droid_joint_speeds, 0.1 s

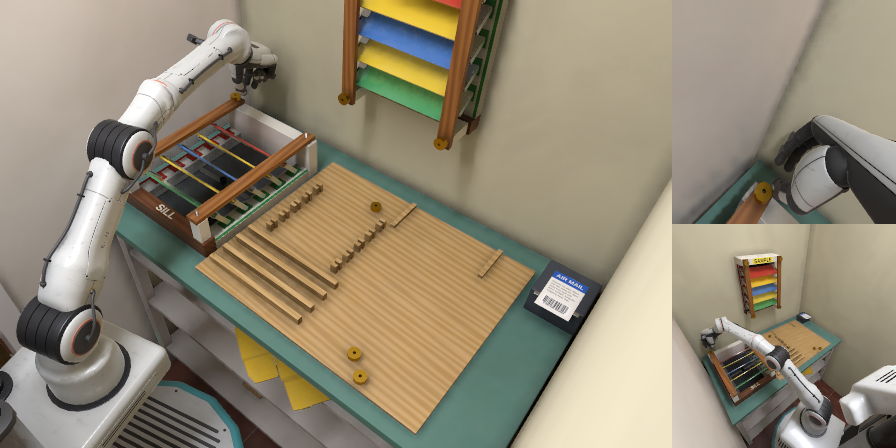R joints -2 44 48 -2 52 -15, 904 104 156, 10 20 -97, 99 2 11, 21, tips 21 50 174, 33 92 178, 9 93 178, -14 57 94, -30 56 85. Torso joints 347. Base. Camera -260 -710 1034, 64 28 -72, 42 -91 2

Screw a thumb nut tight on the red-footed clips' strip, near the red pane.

[-0.03, -0.30, 0.51, 0.09, -0.25, 0.05, 0.78, 0.003, -0.020, -0.001, 0.000, 0.000, 0.000, 0.000, 0.000, 0.000, 0.000, 0.000, 0.000, 0.000, 0.000, 0.000, 0.000, 0.000, 0.000, 0.00]
